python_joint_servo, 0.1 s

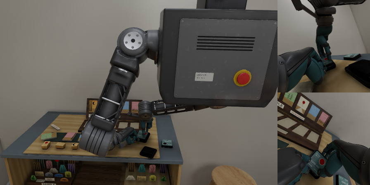R joints 41 -15 -96 62 5 -83 103, 391 199 55, 2 0 -100, 98 -17 2, 49, tips 15 15 124, 24 79 125, 6 78 125, -10 40 66. L joints -27 19 3 85 124 -47 -103, 357 240 24, 38 -58 -72, -72 31 -62, 0, tips 21 -44 80, 17 -49 125, 6 -43 74, -10 -40 66. Torso joints 591. Base. Camera -621 208 652, 94 3 -33, 4 -100 2
right.servo_j([0.710, -0.270, -1.679, 1.077, 0.096, -1.446, 1.793])
right.gripper.move(0.049)
right.move_thumb(0.015, 0.015, 0.124)
right.move_index(0.024, 0.079, 0.125)
right.move_middle(0.006, 0.078, 0.125)
right.move_ring(-0.010, 0.040, 0.066)
left.servo_j([-0.468, 0.335, 0.060, 1.485, 2.171, -0.823, -1.791])
left.gripper.move(0.000)
left.move_thumb(0.021, -0.044, 0.080)
left.move_index(0.017, -0.049, 0.125)
left.move_middle(0.006, -0.043, 0.074)
left.move_ring(-0.010, -0.040, 0.066)
torso.move(0.591)
base.move(0.000, 0.000, 0.000)

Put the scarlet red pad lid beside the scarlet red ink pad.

right.servo_j([0.708, -0.271, -1.681, 1.074, 0.097, -1.442, 1.793])
right.move_thumb(0.015, 0.012, 0.124)
right.move_index(0.024, 0.078, 0.125)
right.move_middle(0.006, 0.082, 0.125)
left.servo_j([-0.467, 0.333, 0.058, 1.483, 2.169, -0.821, -1.792])
left.move_thumb(0.021, -0.044, 0.081)
left.move_index(0.016, -0.051, 0.126)
left.move_middle(0.006, -0.044, 0.074)
